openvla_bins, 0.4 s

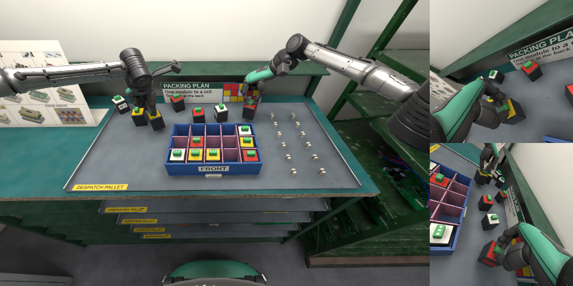R 139 -161 622, 0 67 74, -89 -34 31, 9, tips 15 35 124, 24 58 125, 7 59 125, -10 41 57, -21 40 53. L -223 -116 581, -1 66 75, 52 64 -56, 8, tips 15 -34 124, 24 -57 126, 7 -58 125, -9 -41 57, -21 -40 52. Base. Head -1 43. Camera 461, 0 -66 -75

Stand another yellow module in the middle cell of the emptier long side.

126 98 88 128 133 133 0 128 128 128 128 128 128 128 128 128 128 128 128 128 129 127 128 128 128 128 128 128 0 128 128 128 128 128 128 128 128 128 127 127 128 128 128 128 128 128 128 128 128
